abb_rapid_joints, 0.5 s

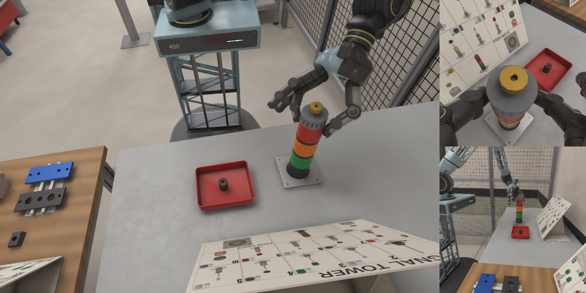R joints -28 35 32 119 -73 74 -120, 549 314 221, 57 -51 -64, -67 -75 0, 52, tips 0 -42 175, 30 95 176, 0 34 178, -30 95 176. Torso joints 486. Camera 941 136 664, -60 -8 -80, 1 100 -10
MoveAbsJ [-27.8,34.8,32.1,118.7,-73.2,73.7,-120.1], vmax, fine, tool0;
g_MoveTo 52.1;
Set_thumb [0.0,-41.6,175.4];
Set_index [30.3,94.7,176.2];
Set_middle [0.0,33.9,178.1];
Set_ring [-30.3,95.2,176.3];
Set_torso [485.5];

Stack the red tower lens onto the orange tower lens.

MoveAbsJ [-24.4,31.3,35.1,116.6,-66.6,73.3,-122.5], vmax, fine, tool0;
g_MoveTo 59.0;
Set_thumb [0.0,-45.9,175.5];
Set_index [30.3,94.8,176.2];
Set_middle [0.0,38.0,178.3];
Set_ring [-30.3,94.8,176.4];
